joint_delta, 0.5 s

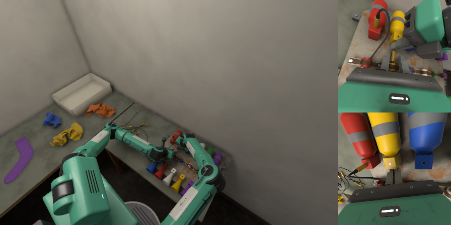R joints 98 3 -128 69 -50 46 38, 655 69 32, -4 32 -95, 14 -94 -32, 2. L joints 56 33 -81 114 15 -76 -81, 611 69 48, 73 -12 -67, 14 -94 32, 26. Torso joints 629. Base. Camera 154 -285 1145, 48 44 -76, 69 -73 1

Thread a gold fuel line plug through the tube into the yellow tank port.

R500500500500500500500498 L497499500479515523491500 B500500500
